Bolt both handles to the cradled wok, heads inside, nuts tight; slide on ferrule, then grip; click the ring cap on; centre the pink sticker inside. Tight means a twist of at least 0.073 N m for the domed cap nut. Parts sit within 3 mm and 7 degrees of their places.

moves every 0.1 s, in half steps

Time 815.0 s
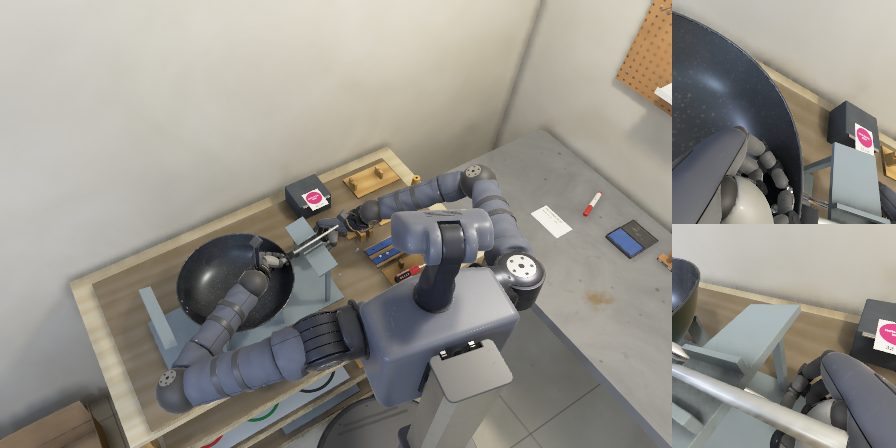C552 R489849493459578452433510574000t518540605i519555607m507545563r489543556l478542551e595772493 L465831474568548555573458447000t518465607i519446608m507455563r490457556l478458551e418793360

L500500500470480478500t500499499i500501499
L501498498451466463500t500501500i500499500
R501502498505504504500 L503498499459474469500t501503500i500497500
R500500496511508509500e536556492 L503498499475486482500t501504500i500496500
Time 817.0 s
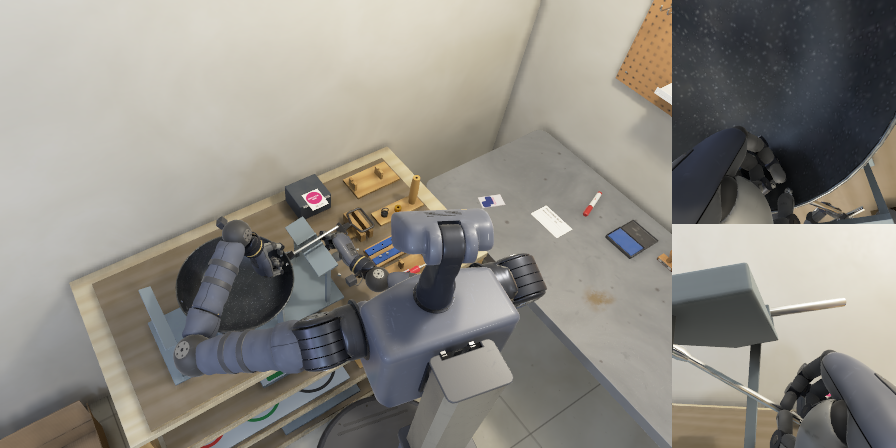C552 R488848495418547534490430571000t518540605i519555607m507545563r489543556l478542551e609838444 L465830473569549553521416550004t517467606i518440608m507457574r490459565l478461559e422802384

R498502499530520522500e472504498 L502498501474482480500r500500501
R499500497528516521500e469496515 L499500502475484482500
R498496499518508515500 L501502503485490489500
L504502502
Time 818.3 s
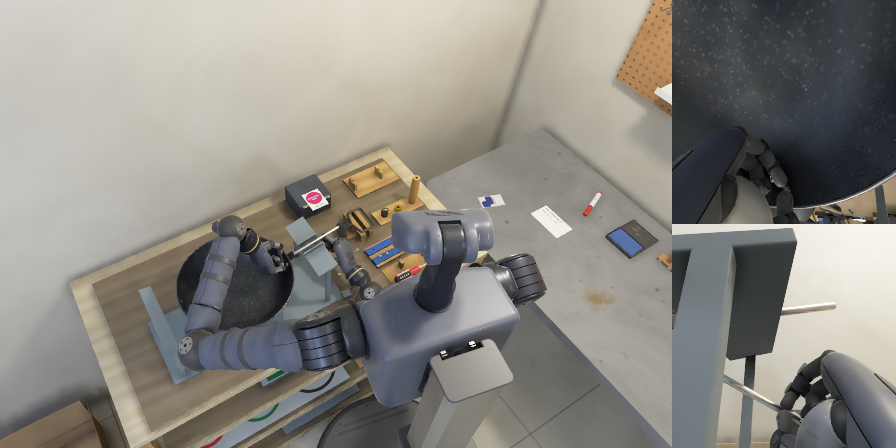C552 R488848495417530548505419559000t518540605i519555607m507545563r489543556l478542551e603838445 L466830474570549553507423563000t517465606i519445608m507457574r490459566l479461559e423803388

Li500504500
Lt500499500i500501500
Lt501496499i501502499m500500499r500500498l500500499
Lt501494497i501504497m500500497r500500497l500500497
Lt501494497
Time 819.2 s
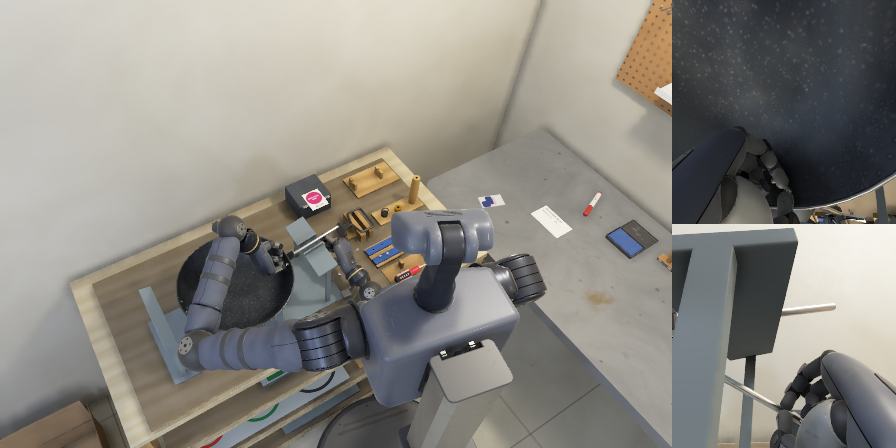C552 R488848495417530548505419559000t518540605i519555607m507545563r489543556l478542551e603838445 L466830473570549553507423563000t518465606i520446608m507456568r490460560l479460554e423803388

hold
Lm500500497r500499497l500500498
hold
R499500502497500497500 L501500503503504503500m500500497r500499498l500499498
R501500503487492490500 L501502503516512514500
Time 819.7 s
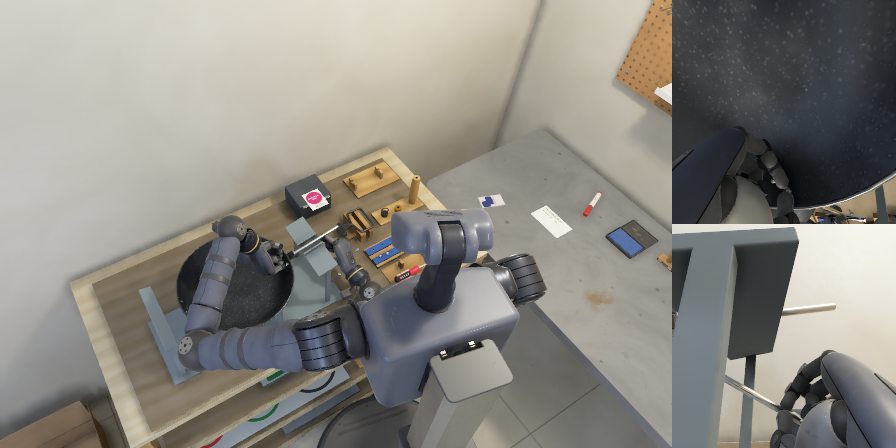C552 R488848495418531548504420560000t518540605i519555607m507545563r489543556l478542551e603838445 L466830474570549552508422562000t518465606i520446608m507456565r490459557l479460552e423803388

R501500503475484482500 L502502501530520522500
R501498503470482478500e526504490 L502502501534522526500m500499499r499499499l500499499
R502496501470480478500 L502502501536524527500
R502496501472478479500 L502502501536524527500
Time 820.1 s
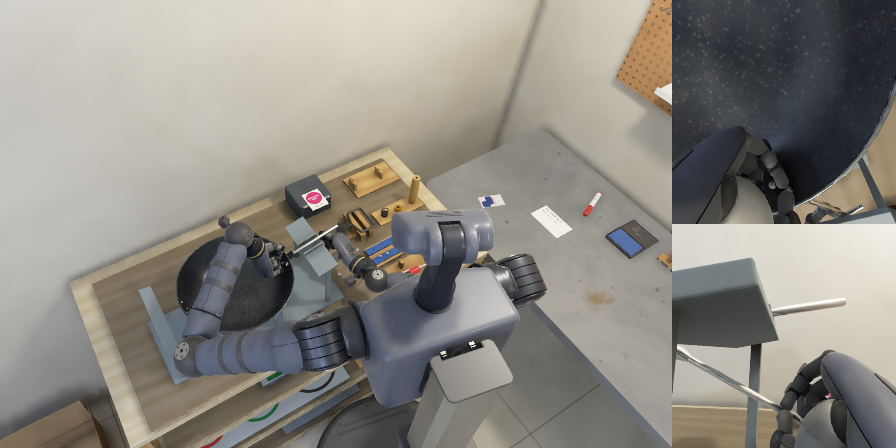C552 R488849495419551529485434574000t518540605i519555607m507545563r489543556l478542551e609838445 L465830473569549553531414539000t518465606i520446608m507456563r490458556l478459551e421801383

R499496502472480479500 L501502503536524527500
R497500501470480478500 L501502503536524527500
R498500499469478475500 L502502501537524530500e491484465
R500500500464476473500 L501502503542528532500
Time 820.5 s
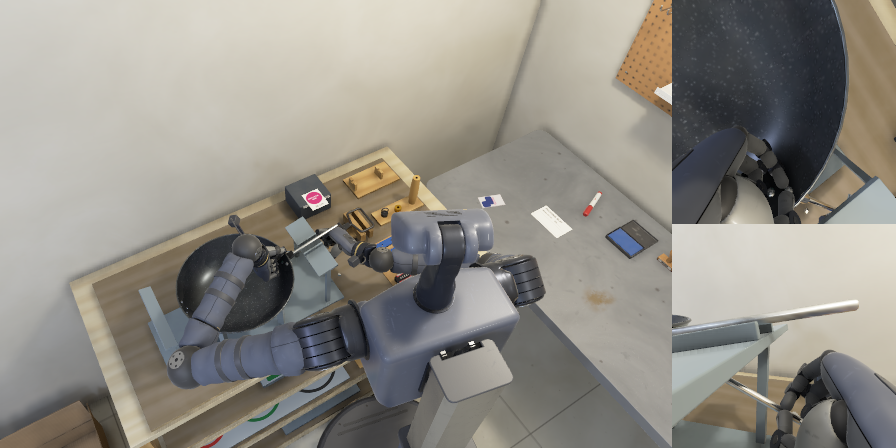C552 R488849494426567504463455581000t518540605i519555607m507545563r489543556l478542551e613824465 L465831474568549554554416508000t519465606i519446608m507455563r490458556l478459551e420799375

R499502502460474471500 L501500503546532534500
R499502502463476470500 L501500503544530533500
R503498503471482476500 L502500501536522527500
R503498503477486483500 L502500501526516520500
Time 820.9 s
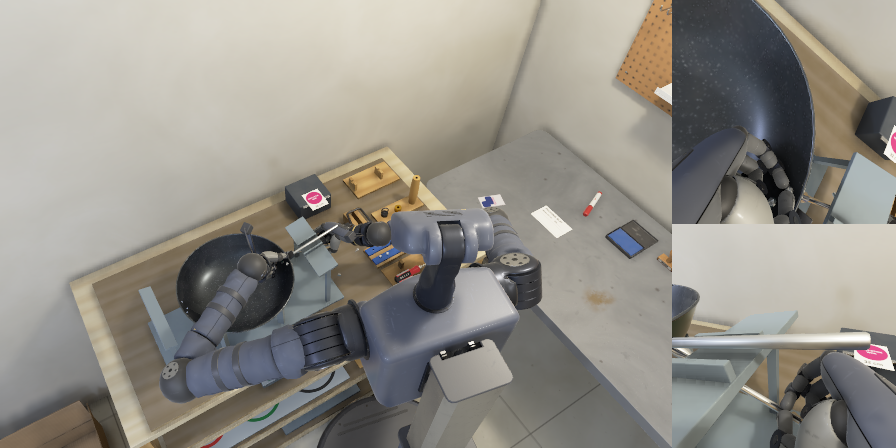C552 R488849493442577475444485581000t518540605i519555607m507545563r489543556l478542551e609801484 L465831474568549555570434472000t519465607i519446608m507455563r490458556l478459551e419796366

R502500501481488485500e469418539 L502500501521514516500
R501500503482490485500 L501500503520514514500
R500500500483488488500 L501500503520514514500
R501502498483488488500 L501500503519512515500
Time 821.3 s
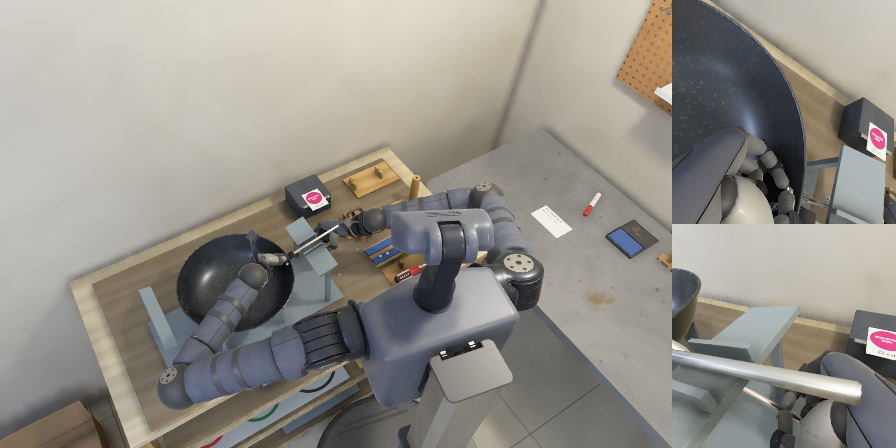C552 R489850493453578459436501577000t518540605i519555607m507545563r489543556l478542551e603784491 L465831474568548555573448455000t519465607i519446608m507455563r490458556l478459551e418794362

R501500503483490488500 L501500503519512515500
R500496504 L501500503513508510500
R500496504497500497500
hold
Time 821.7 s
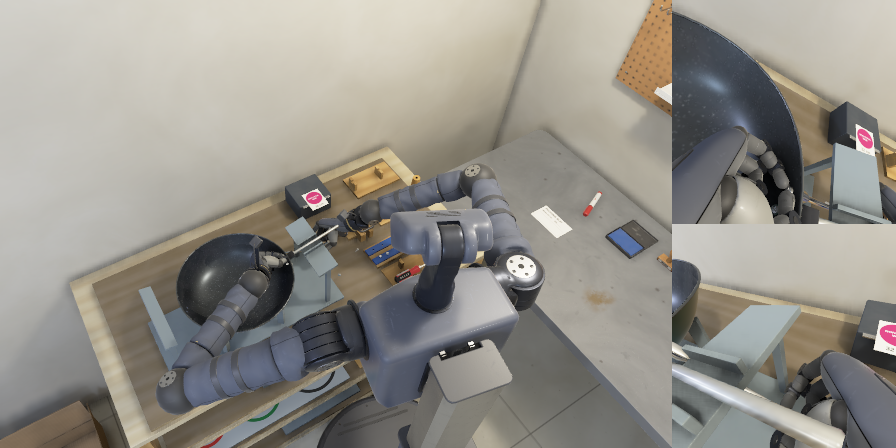C552 R489849493459578452433510574000t518540605i519555607m507545563r489543556l478542551e595771493 L464831474568548556574458447000t519465607i519446608m507455563r490458556l478459551e419794360

hold
hold
L502500501472482479500t499495497i501505497r500499500
R503502499 L501498498448466459500t499498499i500502499
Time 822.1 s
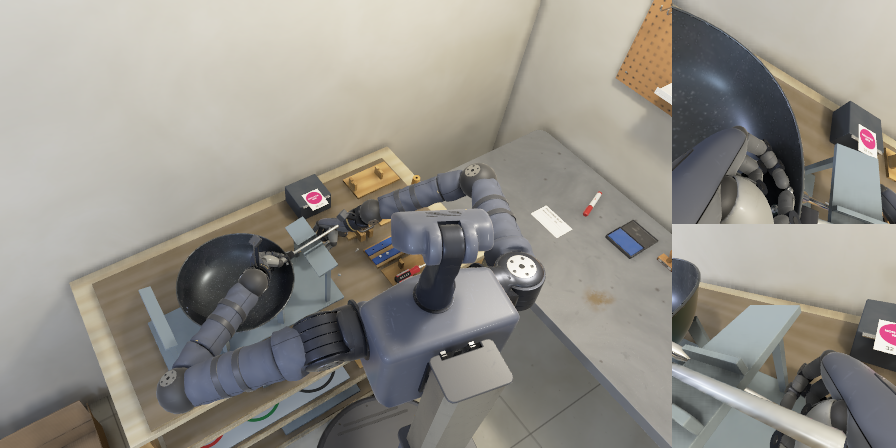C552 R489849493459578452433510574000t518540605i519555607m507545563r489543556l478542551e595771493 L465831474568548556573450454000t518465607i520446608m507455563r490458556l478459551e419794362

R503502497505502504500 L503498499456472467500t501501500i500499500r500501500
R500500496511506509500e538554493 L503498499473484481500t501502500i499498500r500501500
R499498497515510511500 L503498497482490487500t502504500i500496500
R500498500517512512500 L501500498485490489500i500496500
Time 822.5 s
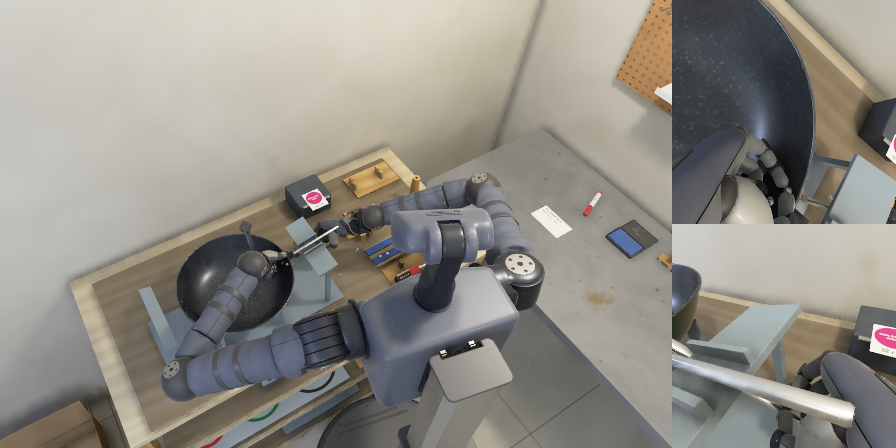C552 R489849493454578459436502577000t518540605i519555607m507545563r489543556l478542551e601781491 L465830474568549555567429480002t518467606i519444608m507455563r490458556l478459551e419797368

R502500501517512512500 L500502500485490489500t500501500i500497500
R502500501516510514500 L500500500485492489500
R502500501516510514500 L500500500485492489500i499497500m500500502r500500501l500501501
R500500500517510512500 L500498500485490489500t500499500m500501503r500501502
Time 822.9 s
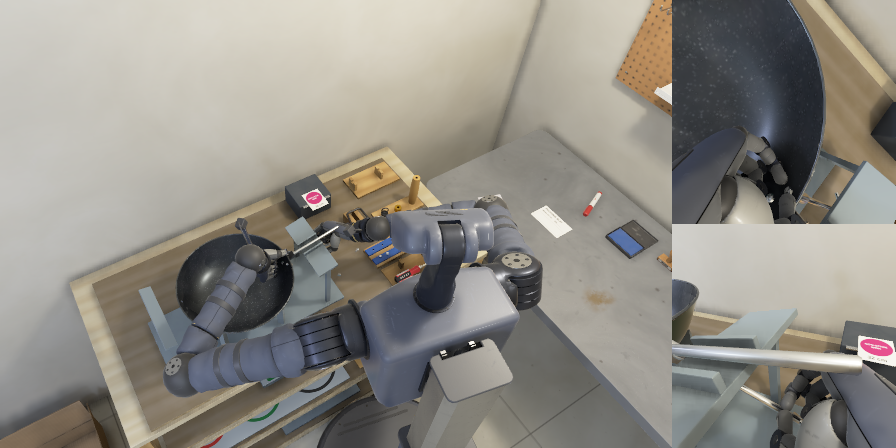C552 R489849493443578472443487581000t518540605i519555607m507545563r489543556l478542551e609797485 L465831474568549554562422493005t519468606i519441608m507455563r490458556l478459551e419798371

R500500500517510512500 L501498498485490489500t499499500m500501506r500502503l501501505
R501500498517510512500 L501500498485490489500m500500506r500501505l501500504
R501500498521514516500e514574449 L500500500481486485500m499500506l501501503e499500522
R501500498529520524500 L500500500472482479500m499500505r500500503l500500502
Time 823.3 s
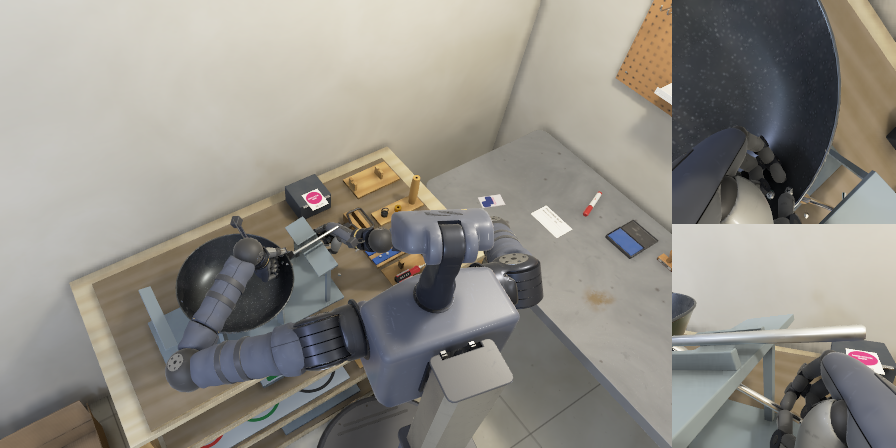C552 R488849494434574488452471583000t518540605i519555607m507545563r489543556l478542551e612811477 L465831473568549554554416508004t518467606i518439608m507456570r490460561l479460555e420799375

R502500496533524528500e505606401 L502498501469480475500r500500502
R501500498535524529500 L503498499468478474500m500500502r500500502l500500502
R499500497536524527500 L501498498467478476500r500500502
R502502496533522524500e476574388 L500498500470482478500r500500502l500500502
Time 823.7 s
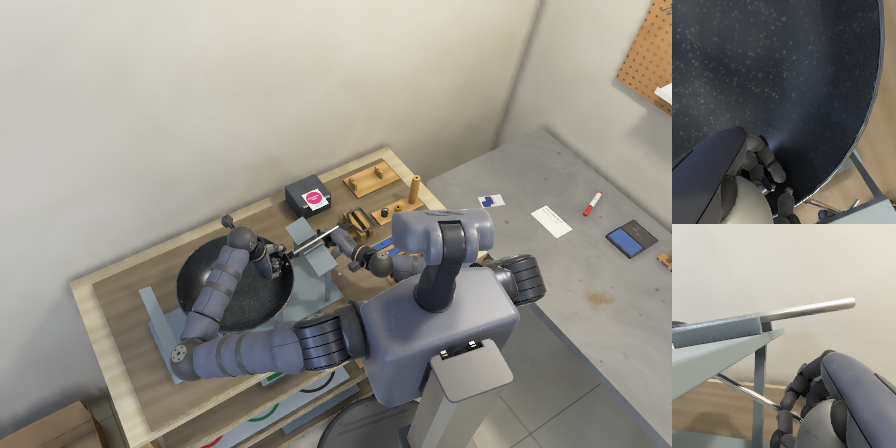C552 R488848495421559518475443578000t518540605i519555607m507545563r489543556l478542551e611832454 L465830473569549553534413536004t518467606i518439608m506457574r490460564l478460558e421800381

R501504498530522522500e474544422 L499498502472482479500r500500502
R500504500530520522500e473522462 L502500501472482479500
R499502497531520525500e472506494 L502500501472482479500l501501501
R499500497530518522500e468498512 L502500501476484480500
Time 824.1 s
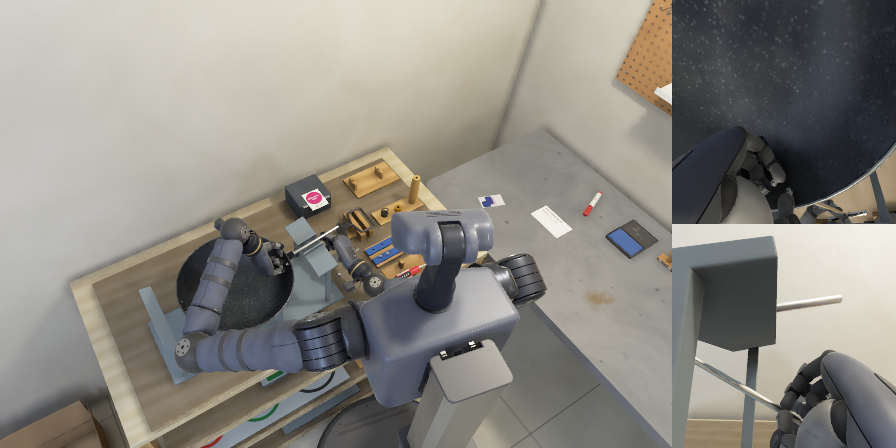C552 R488848496418539542498424565000t518540605i519555607m507545563r489543556l478542551e606838444 L465830473570549552514419557004t518467606i518439608m506457574r490460566l478460559e422802386

R499496497518510515500 L501500503485490489500
L503502503
R499498497502500501500
L503500499500500500500
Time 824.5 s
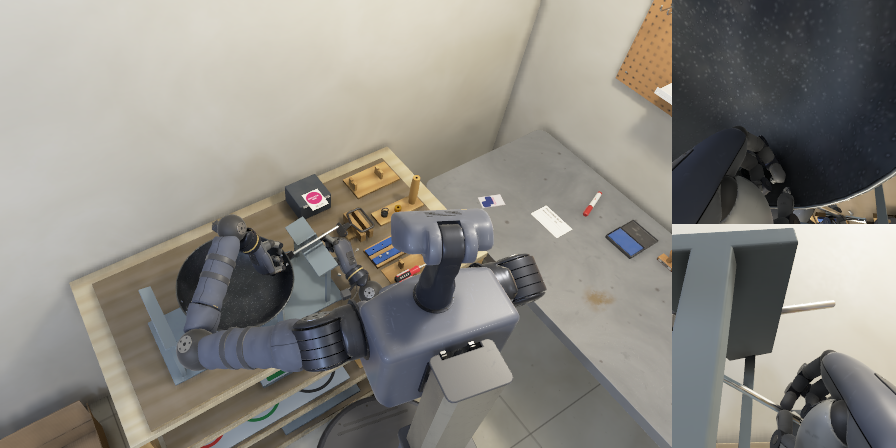C552 R488848495417530548505419559000t518540605i519555607m507545563r489543556l478542551e603838445 L466830474570549552507423563004t518467606i518439608m506457574r490460566l479461560e423802388

hold
hold
Lt500497500i500504500
Lt500496500i500505500
hold
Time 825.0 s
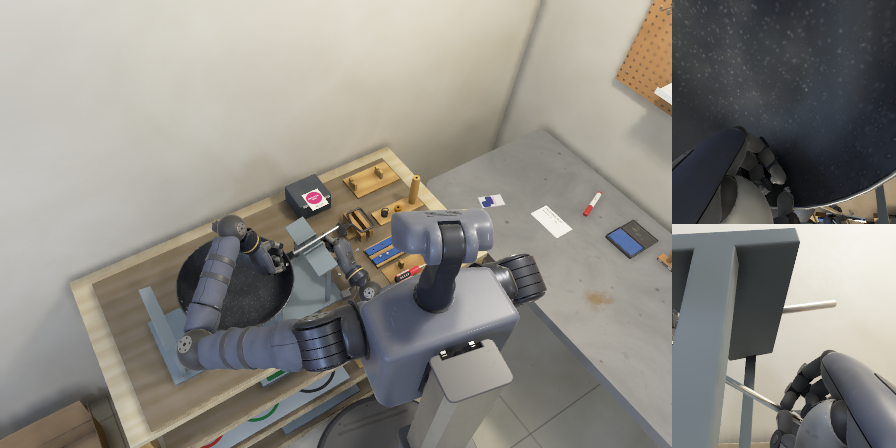C552 R488848495417530548505419559000t518540605i519555607m507545563r489543556l478542551e603838445 L466830474570549552507423563001t518465606i518442608m506457574r490460566l479461560e423802388

L502502501t500502500i500505500
L502502501i501505500
hold
Lt500499500i500501500
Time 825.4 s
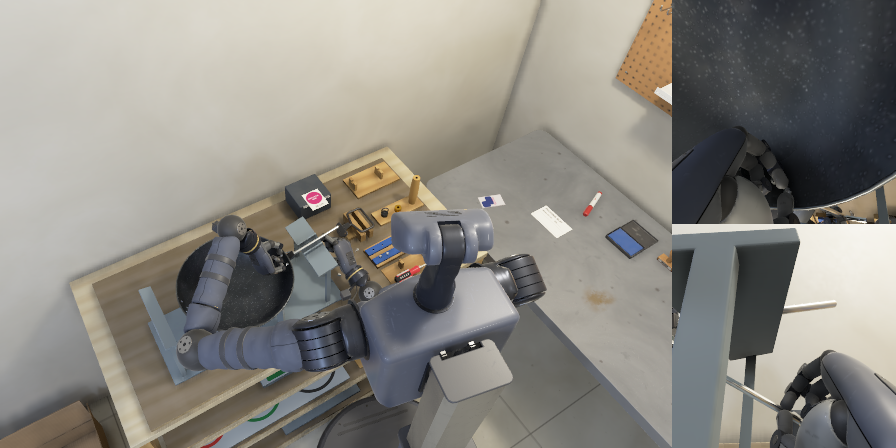C552 R488848495417530548505419559000t518540605i519555607m507545563r489543556l478542551e603838445 L466830473570549552507423563000t518467606i519447608m506457574r490460566l479461560e423802388

Lt500496498i500502498m500500499r500499498l500500498
Lt501493497i501504497m500500497r500500497
Lr500500497l501500497
Li501506497m500500497r500500497
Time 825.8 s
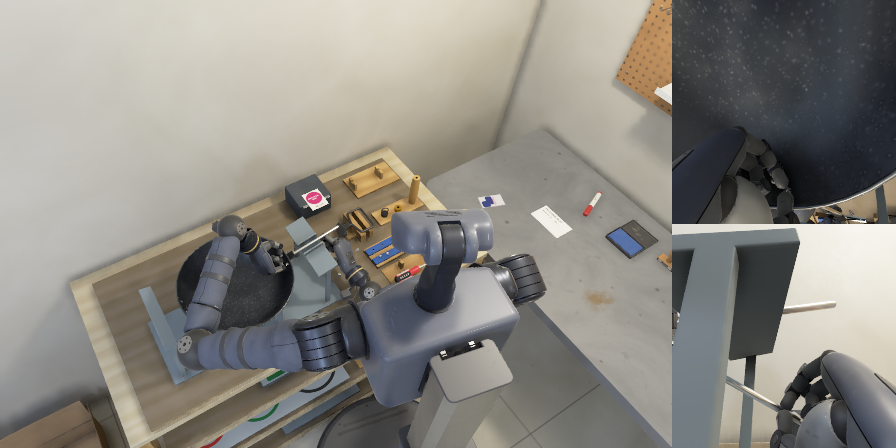C552 R488848495417530548505419559000t518540605i519555607m507545563r489543556l478542551e603838445 L466830474570549552507423563000t518465606i519446608m506456571r490460563l479461557e423802388

Lm500500497r500500497l501499497
Lm500500497r500500497
Lm500500497r500500497l500500498
Lm500500497r500499497l500500498
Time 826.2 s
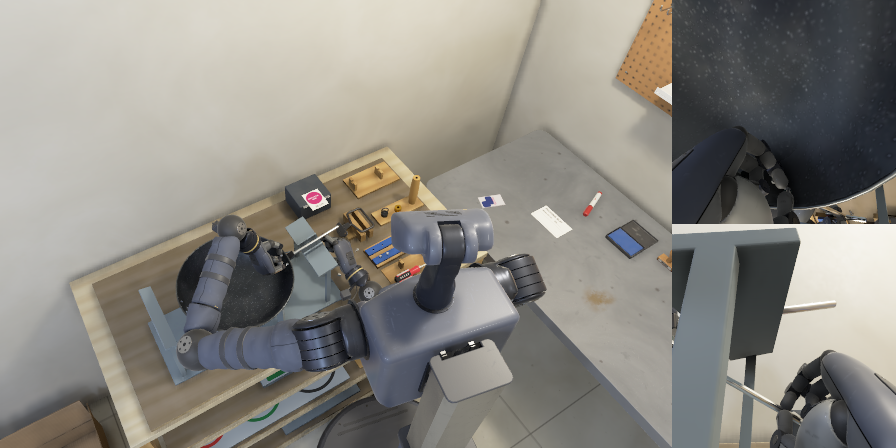C552 R488848495417530548505419559000t518540605i519555607m507545563r489543556l478542551e603838445 L466830474570549552507423563000t518465606i519446608m506456568r490460560l479460554e423802388

R501500503498500499500 L502500501502502501500
R501500503487492490500 L502500501515510511500m500500497r500499498l500499498
R501500503475484482500 L502502501530518522500
R502498501472482479500e526502490 L502502501534522526500t500495498i501505498m500499498r500499498
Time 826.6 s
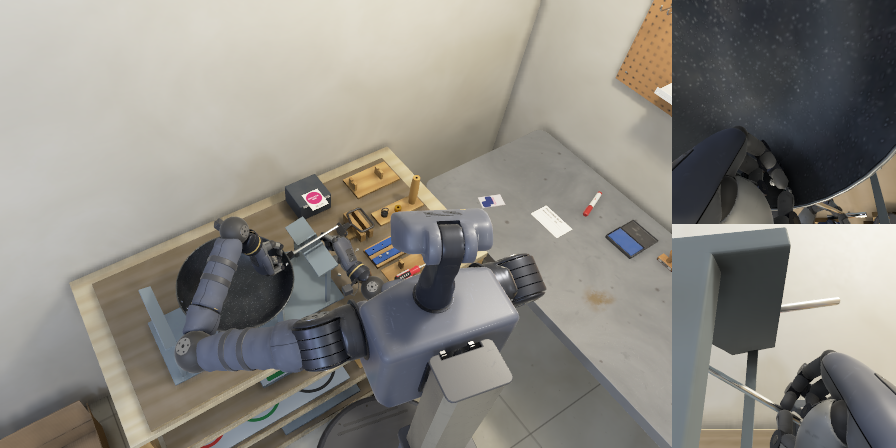C552 R488848496417540540496425566000t518540605i519555607m507545563r489543556l478542551e606838446 L465830474569549553518417553000t518465606i519446608m506456564r490459557l479460552e422802386

R502496501472480479500 L502502501536524527500i501504498l500499499
R499496502472480479500 L500502500536524527500i501505498m500499499r499499499
R497496501470480478500 L501502503536524527500t499494497i501506497r499498499
R498500499469480477500 L501502503535524529500
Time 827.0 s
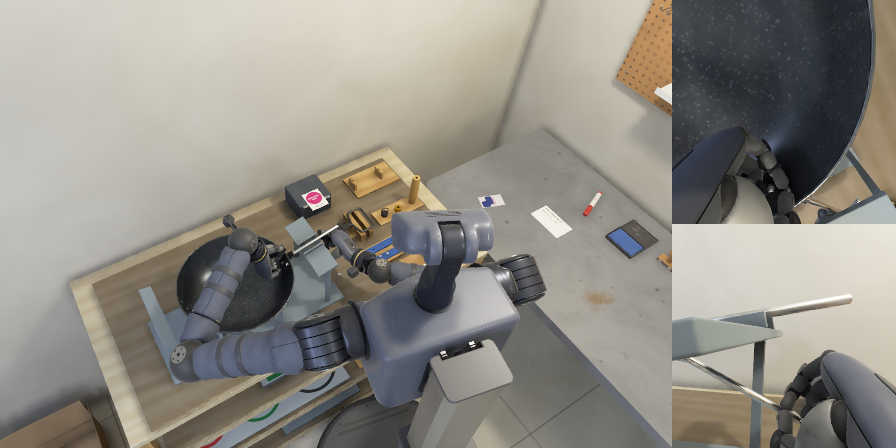C552 R488848495421559518475443578000t518540605i519555607m507545563r489543556l478542551e611833453 L465831474569549553543413525000t518465606i519446608m506455563r490458556l478459551e420800379

R499500502469480475500 L501502503535524529500
R499500502466476474500 L501500503541528531500
R500500500460474471500 L501500503546530534500
R502500501461474469500e480364603 L502500501546530534500
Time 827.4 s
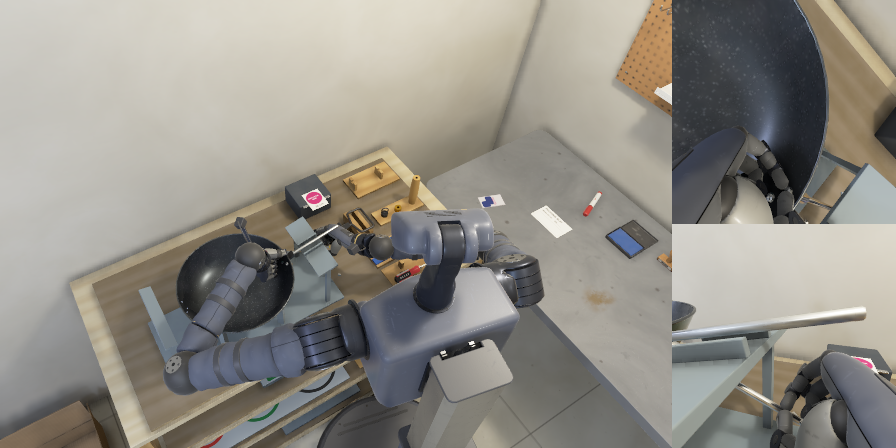C552 R488849494433574488452470583000t518540605i519555607m507545563r489543556l478542551e612813475 L465831474568549554564424489000t518465606i519446608m506455563r490457556l478459551e419797371

R501500503469480475500 L502500501536524527500
R500498504479486484500 L502500501527518519500
R502500501482488487500 L501500503521514516500t500496499
R502498501482490485500 L501500503519512515500t501495499
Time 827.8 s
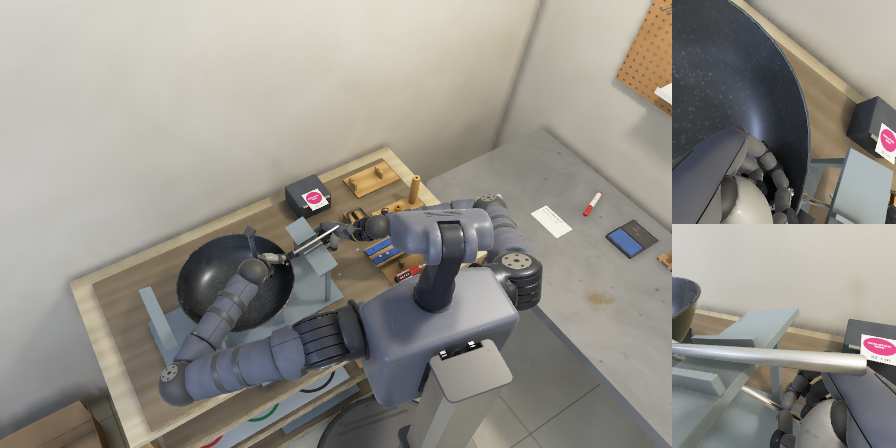C552 R489849493447578467439493579000t518540605i519555607m507545563r489543556l478542551e607793488 L465831474568549555572441463000t517461604i519448607m506455563r490457556l478459551e419795364

R500500500484490486500 L502498501520512514500
R501500498483488488500 L502500501520512514500t501499500i501503499m500500501r500501501l500500501
R500498500483490488500 L501500503519512515500m500500503r500501502l501500502
R499496506489494491500 L502500501513510510500i500503499m500501503r500501503l501501502
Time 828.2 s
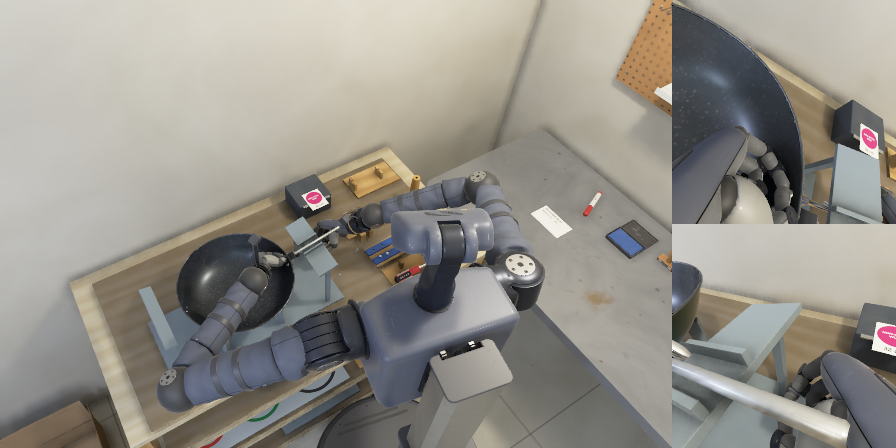C552 R489850493458578454433508574000t518540605i519555607m507545563r489543556l478542551e597775493 L465831474568548556573456449000t518460604i520449607m506455564r490458557l478459552e419794361

L502500501505504504500
Lm500500502l500501501
Lt500498500m500500501
Lr500500501
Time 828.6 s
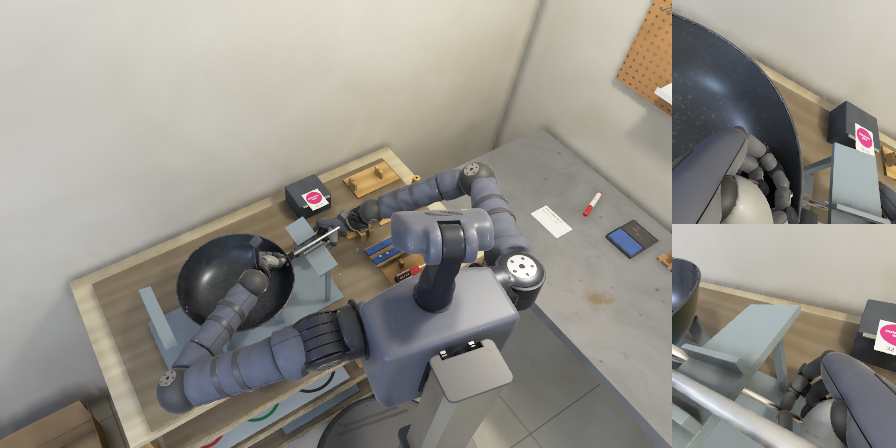C552 R489849493460578452433510573000t518540605i519555607m507545563r489543556l478542551e594770493 L465831474568548555573458446000t518460604i519449607m506456566r490458559l478460554e419793360

hold
hold
R501500498
hold
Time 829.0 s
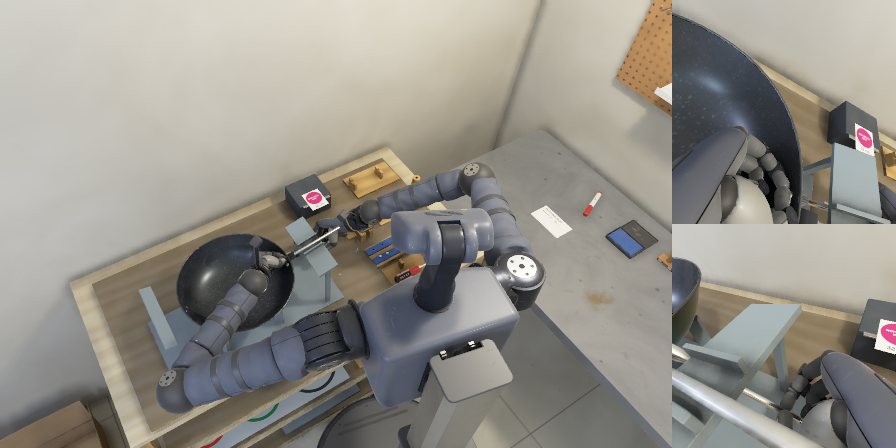C552 R489849493460578452433511573000t518540605i519555607m507545563r489543556l478542551e594770493 L465831474568548555573458446000t517460604i519449607m506456567r490458560l478460554e419793360

hold
R499500502 L502500501472480479500
R499502502 L501500498448464459500t501500500i500501499m500500502r500501501l501500501
R501502498505504502500 L503500499456472467500t500503501i499496500m500501503r500502503l500500503
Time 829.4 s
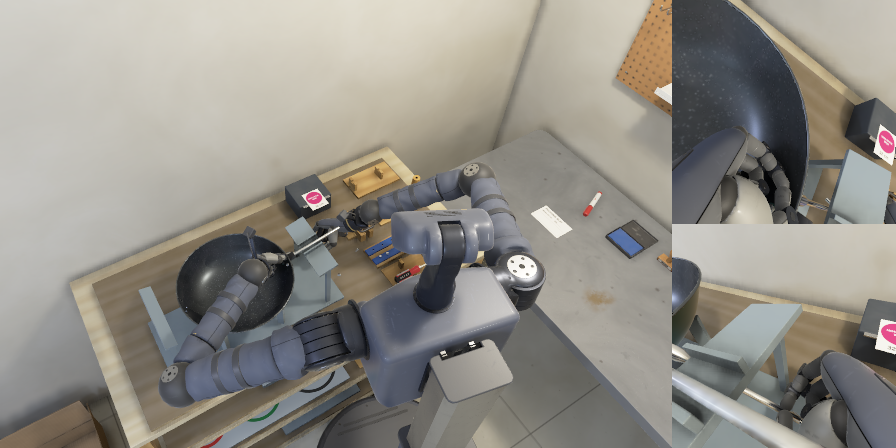C552 R489850493459578452433510573000t518540605i519555607m507545563r489543556l478542551e594770493 L465831474568548555570436469000t518461605i519448607m506456567r490459560l478460554e419795364

R501502498512508508500e537554495 L503500499473484481500t500506502i499492501m500502504r500501505l500500503
R501498498514510513500 L503500499483490488500t500506502i499492501m500502504r500501505l500500503e499502517
R502496501514510513500 L503498499485490489500t500506502m500501503r500500502
R501498503515510511500 L502500501485490489500t500505502m500500502r500500502l500500502
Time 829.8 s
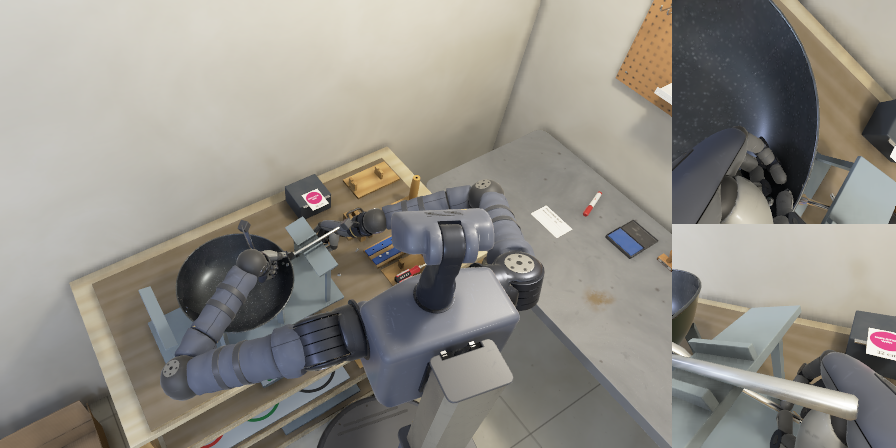C552 R489849493450578463438497578000t518540605i519555607m507545563r489543556l478542551e603784491 L465831474568549555566426484002t518466606i518440608m506458572r490460565l478460558e419796369

R501500503515510511500 L502500501485490489500t500504502m500499501
R502500501515510511500 L500500500487492490500t500501500i500499500m500499501
R502500501515510511500 L500500500487492490500t500499500m500499501l501501501
R500500500515510511500 L500500500487492490500m500499501
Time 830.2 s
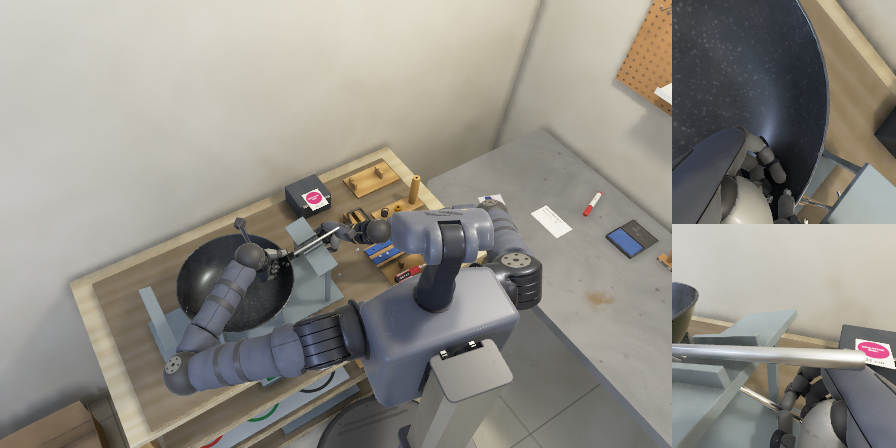C552 R488849494441577476444484582000t518540605i519555607m507545563r489543556l478542551e609798485 L465831474569549554560420496004t517468607i518439608m506457573r490460566l478461559e419797372

R500500500515510511500 L500498500487490490500m500499501
R501502498518512515500 L500500500483488488500
R501502498524518520500 L500500500475484482500
R501500498531522525500e510602415 L502498501470482478500
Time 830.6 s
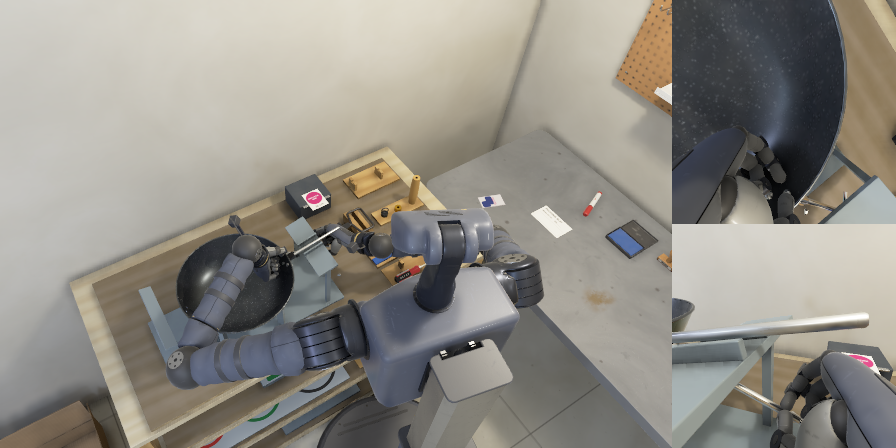C552 R488849494431572494457465583000t518540605i519555607m507545563r489543556l478542551e612813475 L465831474568549554550415514004t517467607i518439608m507457574r490460566l479461560e420799376

R501500498536524527500 L500498500469480477500
R501500498536524527500e491600384 L500500500467478476500
R501502498534524526500e480584384 L500500500469480475500
R501504498531522525500e475562401 L500500500471482476500
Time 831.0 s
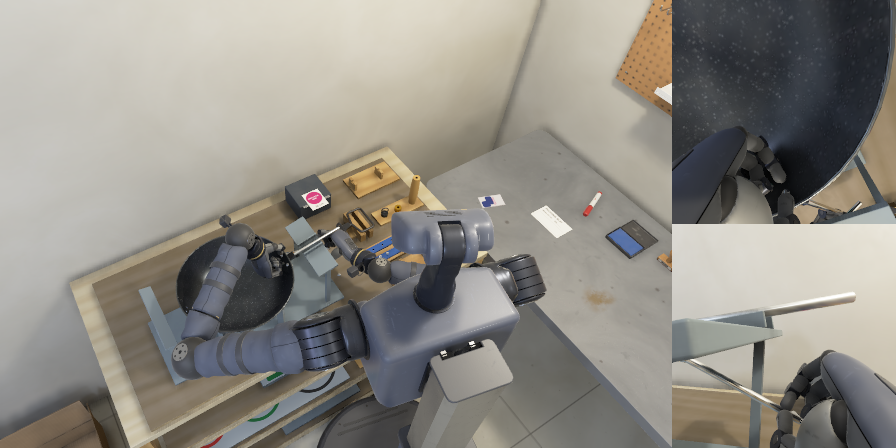C552 R488848495420555524480438576000t518540605i519555607m507545563r489543556l478542551e611833452 L465830473569549553530414541004t517467607i518439608m507457574r490460566l479461560e421801382

R501504498530522522500e472536435 L500498500472482479500
R499502497530520522500e472514474 L502498501471482481500
R497500497531520523500e470500504 L502500501472482479500
R497498497526516520500 L501502503477486483500
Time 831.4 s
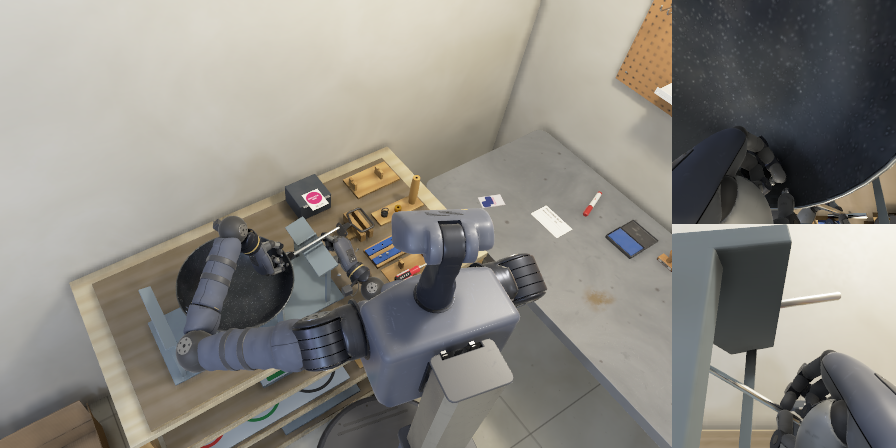C552 R488848496418534546502421562000t518540605i519555607m507545563r489543556l478542551e605838445 L465830474570549552510421561004t517467607i518439608m507457574r490460566l479461560e423802387

L501500503488492492500
L504500502
hold
R500500500500500500500
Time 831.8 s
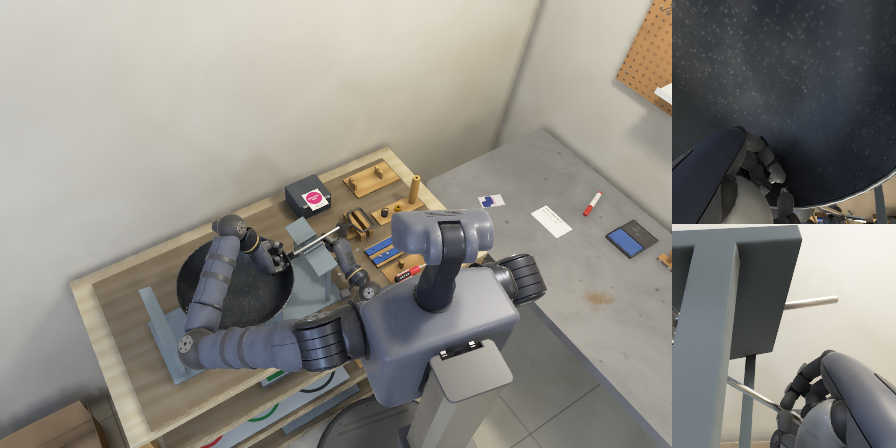C552 R488848496418530548505420559000t518540605i519555607m507545563r489543556l478542551e603838445 L465830474569549552507423563003t518466606i518439608m507457574r490460566l479461560e423802389

L502502501
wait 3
R502500501
Lt500501501i499500500
hold
hold
Lt500496500i500505500
hold
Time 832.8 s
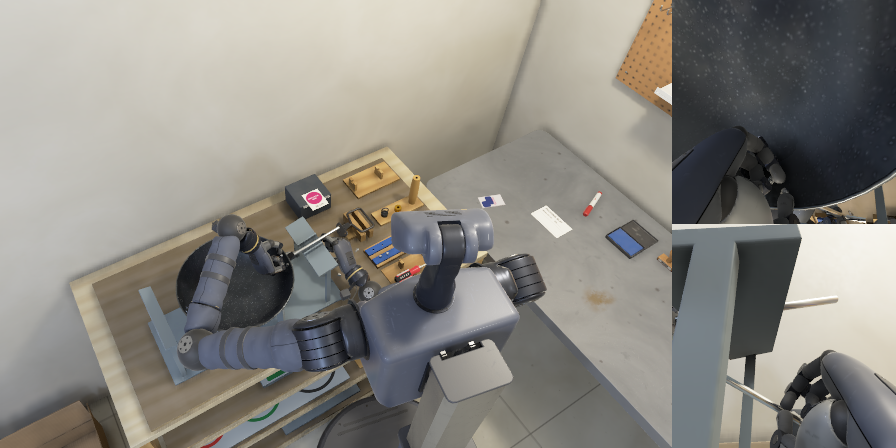C552 R488848496418530548505420559000t518540605i519555607m507545563r489543556l478542551e603838445 L465830474570549552507423563003t517466606i518440608m507457574r490460566l479461560e423802388

Lt500496500i501505500
Lt500502500i500505500
Li500505500
Lt500500499i500502499r500500499
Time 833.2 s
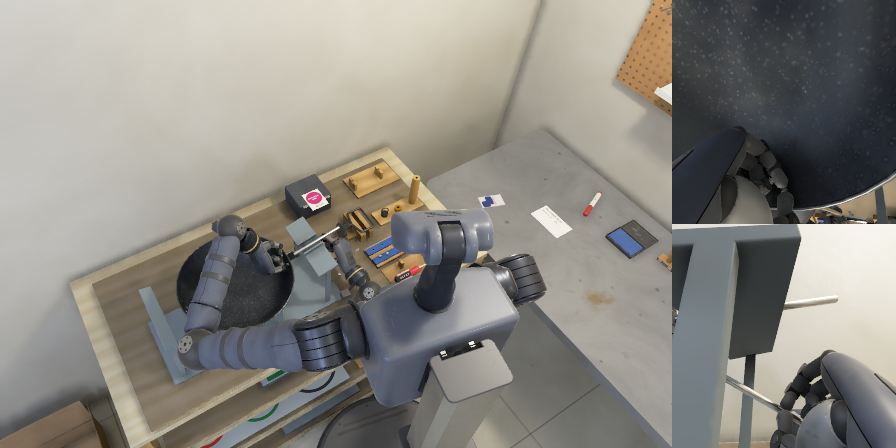C552 R488848496418530548505420559000t518540605i519555607m507545563r489543556l478542551e603838445 L465830474570549552507423564000t517466606i519446608m507457574r490460566l479461560e423803388

Lt501495497i501503497m500500497r500500497l500500498
Lt501491496i501505496l501500497
R500498500 Lm500500497r500500497
Li501507497m500500497r500500497l501499497
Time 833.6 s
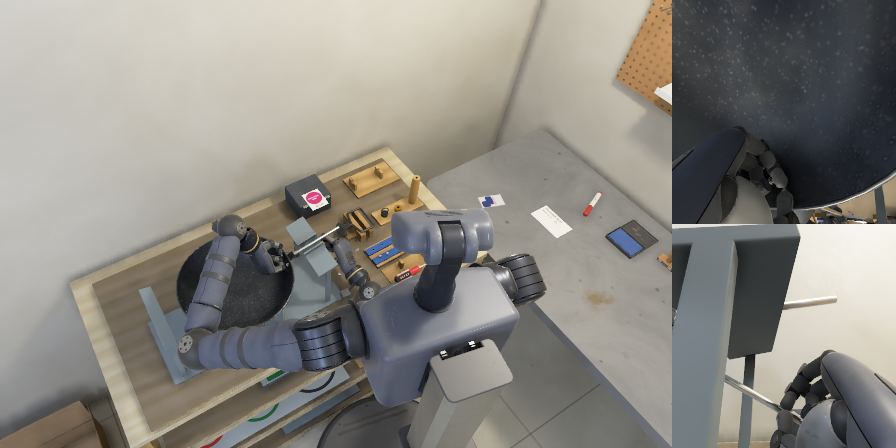C552 R488848496418530548505420559000t518540605i519555607m507545563r489543556l478542551e603838445 L465830474570549552507423563000t517465606i519445607m507456571r490460563l479461557e423803388

Lm500500497r500500497
Lm500500497r500500497l500500498
Lt501492496m500500497r500500497l500500498
R501500503495496496500
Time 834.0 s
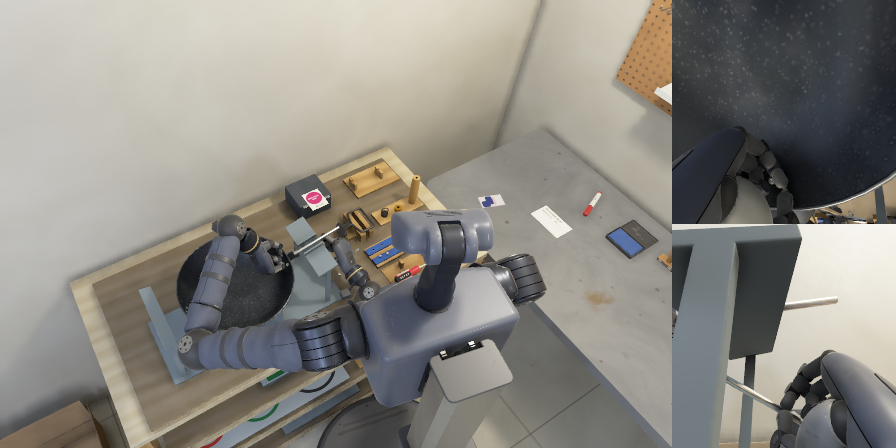C552 R488848496418530548505420559000t518540605i519555607m507545563r489543556l478542551e603838445 L465830474570549552507423563000t517465606i519445608m507456567r490460560l479460554e423802388

R501500503482488485500 Lm500500497r500499497l500499498
R501500503472484479500
R503500503470480478500e527498499
R501496503470480478500 Lm500499498r500499499l500499499
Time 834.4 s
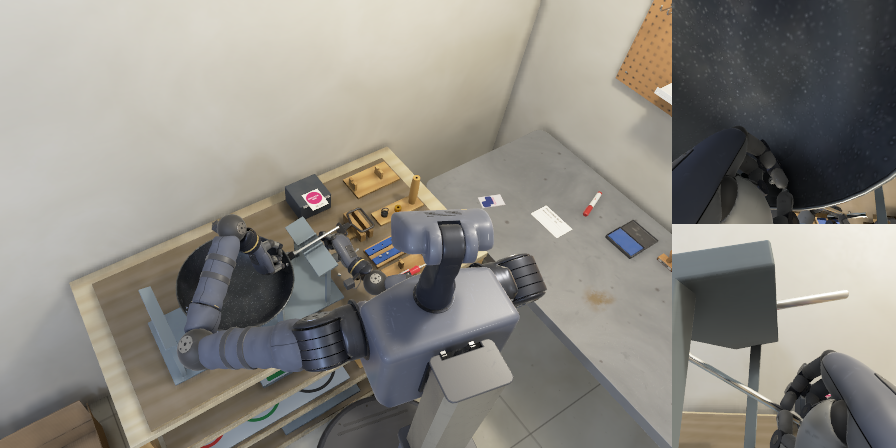C552 R488849496418548532488431572000t518540605i519555607m507545563r489543556l478542551e608837446 L465830474570549552507423563000t517465606i519445608m507456565r490459557l479459552e423802388

R499496502470480478500
R500498500470478478500
R500500500469478477500 Lr499499499
R498500499466478474500
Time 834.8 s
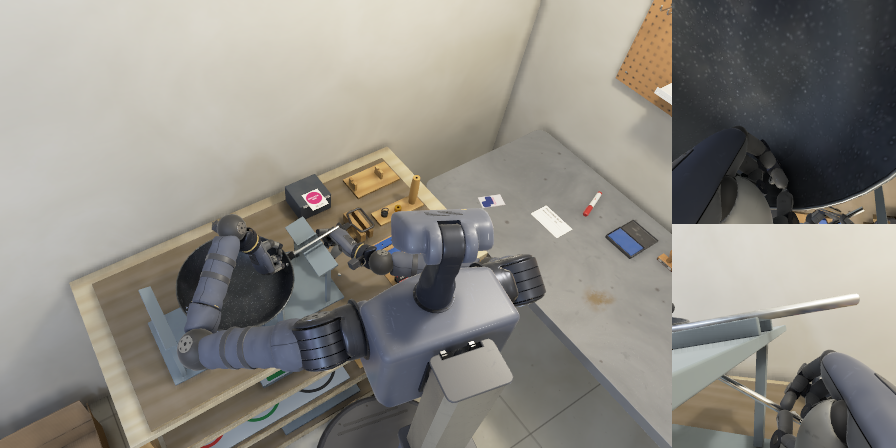C552 R488849495424565507466452581000t518540605i519555607m507545563r489543556l478542551e612827462 L465830474570549552507423563000t517465606i519445608m507455563r490458556l478458551e423802388

R497500501462476472500e495384614
R499500502461474469500
R501500503466478474500
R503498503474484480500
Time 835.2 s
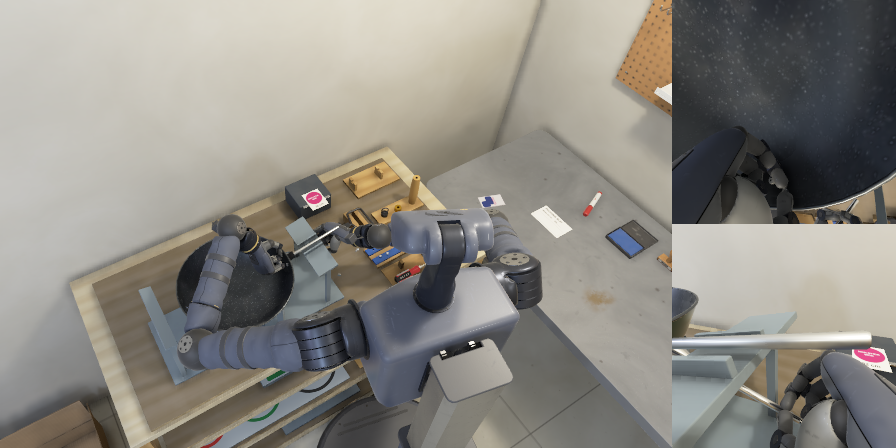C552 R488850494440577477445482582000t518540605i519555607m507545563r489543556l478542551e609802483 L465830474570549552507423563000t517465606i519445608m507455563r490458556l478458551e423802388

R502498501481488485500
R502500501483490488500
R500500500483490488500
R499500502483490488500
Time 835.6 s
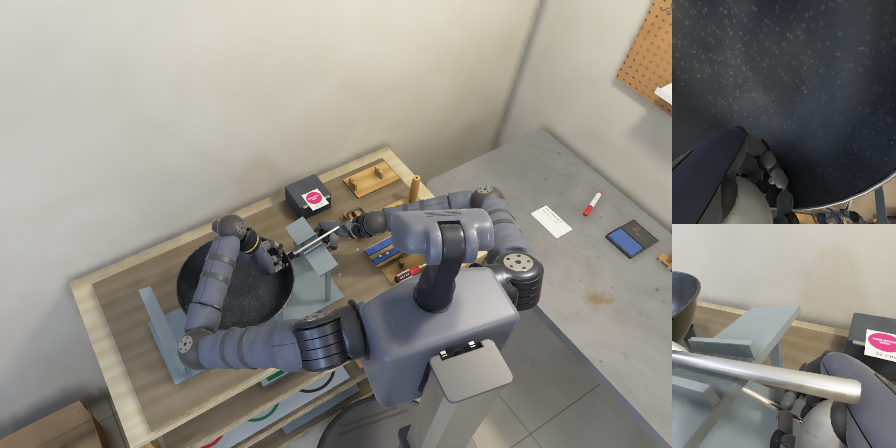C552 R489850493451578462437498578000t518540605i519555607m507545563r489543556l478542551e604786490 L465830474570549552507423563000t517465606i519445608m507455563r490458556l478458551e423802388

R500500496482488487500e437394522
R500500500485490489500
R500496509493496492500
hold
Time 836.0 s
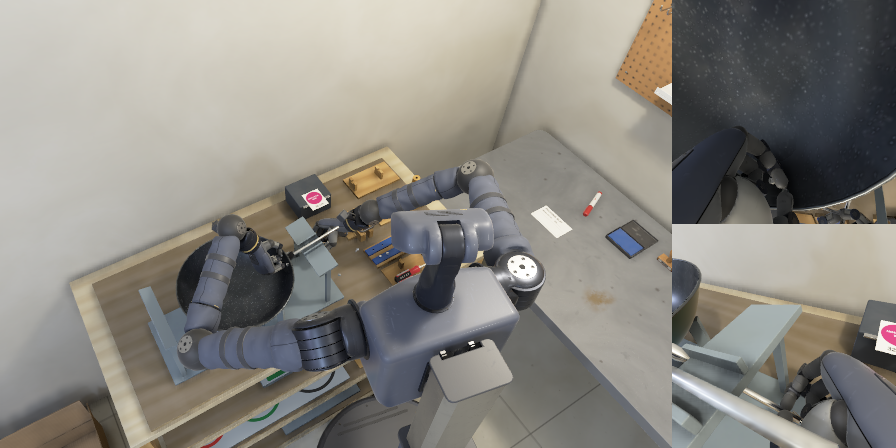C552 R489849493459578452433510573000t518540605i519555607m507545563r489543556l478542551e591766493 L465830474570549552507423563000t517465606i519446608m507455563r490458556l478458551e423802388

hold
L504500502
Lt501494497i501505497r500499500
L502500501t500498499i500502499r500499500
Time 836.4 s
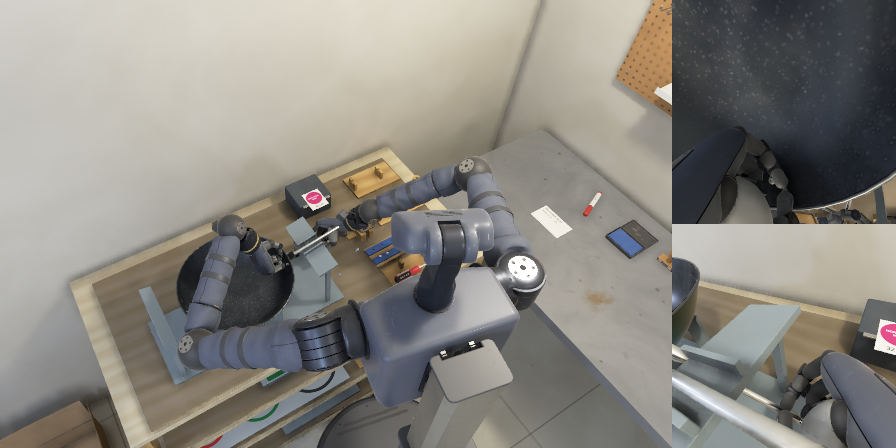C552 R489849493460578451433511573000t518540605i519555607m507545563r489543556l478542551e591765493 L465830474570549552507423563000t517465606i519446608m507455563r490458556l478458551e423802388

Lt500501500i500499500r500501500
Lt500503500i500497500r500501500
Lt500504501i500496500
Lt500503500
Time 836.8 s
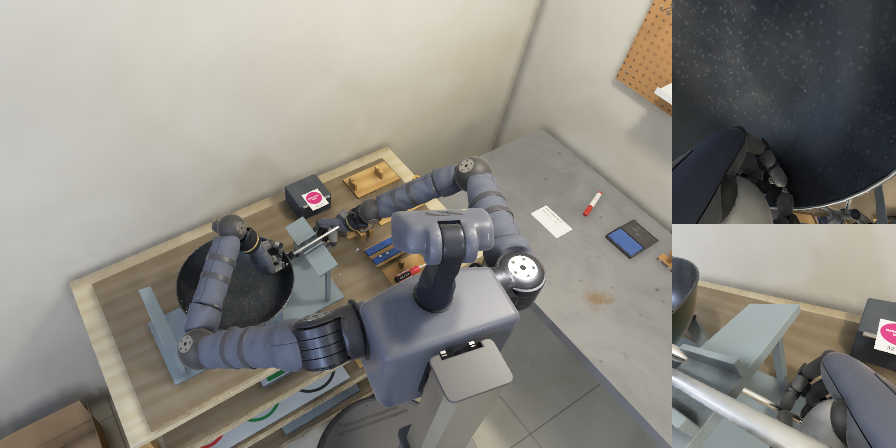C552 R489850493460578451433511573000t518540605i519555607m507545563r489543556l478542551e591765493 L465830474570549552507423563003t517467606i519443607m507455563r490458556l478458551e423802388

Lt500503501
Li499499500
hold
L500500500t500502501
L501498498501500498500
